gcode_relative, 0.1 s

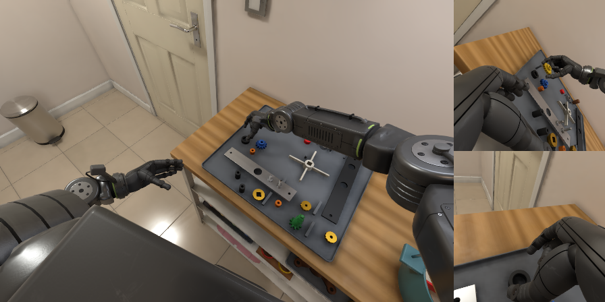R 574 159 61, -23 38 -90, 87 50 -1, 30, tips 13 10 105, 13 68 105, 5 37 63, -8 34 56, -18 32 50. L 299 267 126, 29 -96 -3, -89 -29 36, 81, tips 13 10 103, 18 -89 104, 3 -90 105, -11 -90 102, -24 -88 86. Base. Camera 120 33 587, 54 24 -81, 41 -91 0

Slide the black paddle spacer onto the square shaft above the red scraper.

T1 G91 G1 X0.0 Y0.0 Z0.0 A0.0 B0.0 C0.0 S30.1
